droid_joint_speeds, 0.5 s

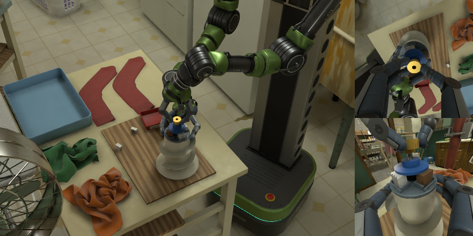R joints 0 1 76 89 -64 -6, 620 -67 158, 90 41 -16, 42 -91 0, 82, tips 0 -50 145, 12 49 146, -12 49 146. L joints -25 29 82 14 -74 159, 626 -65 239, 0 0 -100, 68 -73 0, 18, tips 0 20 145, 12 -16 146, -12 -14 146. Torso joints 745. Base. Camera 1493 620 1309, -56 -44 -70, -62 79 0

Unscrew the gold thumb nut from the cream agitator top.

[0.00, 0.00, 0.01, -0.02, 0.00, 0.02, 0.19, 0.000, -0.036, 0.000, 0.000, 0.033, 0.000, 0.000, 0.034, 0.000, 0.16, -0.30, 0.46, 0.25, -0.20, -0.99, 0.98, 0.000, -0.003, -0.001, 0.000, 0.002, -0.001, 0.000, 0.000, 0.000, 0.000, 0.000, 0.000, 0.000]
